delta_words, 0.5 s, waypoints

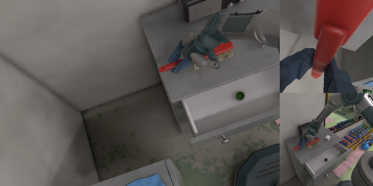R -51 1096 432, -61 77 -20, 31 0 -95, 21. Camera 1182, -16 94 30, 99 17 0

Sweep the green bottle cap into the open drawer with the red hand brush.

R left 61 down 25 away 39 tipaway 1 close 21
